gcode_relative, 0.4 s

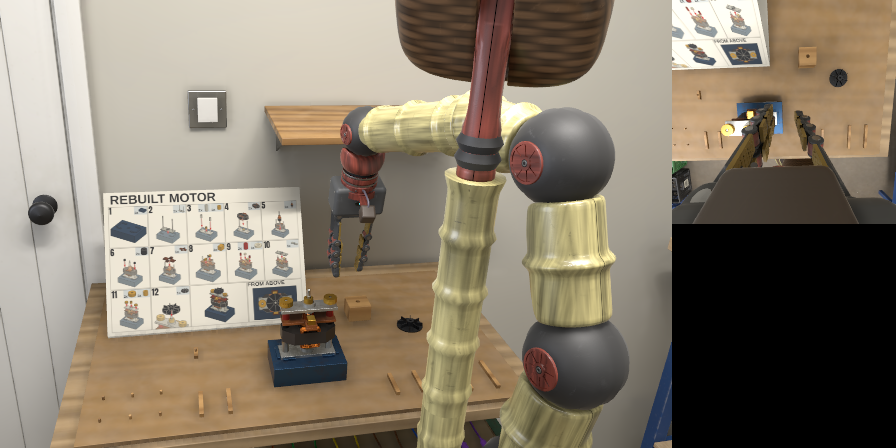R 536 18 226, 22 -4 -97, -20 -98 -1, 34. Base. Camera -439 520 766, 83 -40 -39, -42 -91 5

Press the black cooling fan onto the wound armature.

G91 G1 X20.3 Y-80.2 Z-64.6 A1.4 B7.5 C-0.2 S34.3
